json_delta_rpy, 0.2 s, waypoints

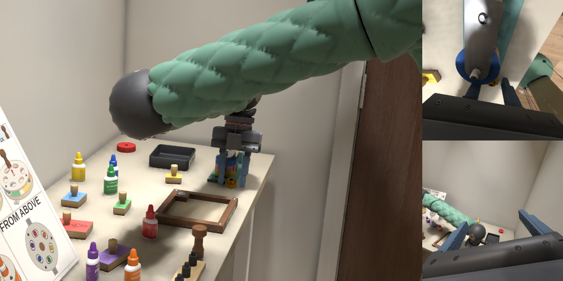R 656 -157 407, 65 76 -7, 72 -59 36, 110. L 697 35 17, -11 17 -98, -83 -56 0, 40. Base. Camera -376 1158 580, 69 -67 -29, -68 -73 7

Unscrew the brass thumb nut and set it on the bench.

{"right": {"position": {"x": 0.1, "y": 0.5, "z": 0.0}, "rotation": {"roll": 0.0, "pitch": -0.1, "yaw": 0.0}}, "left": {"position": {"x": -1.0, "y": 0.2, "z": 0.3}, "grip": 0.00}, "base": {"forward": 0.3, "left": 0.0, "turn_left": 0.0}}
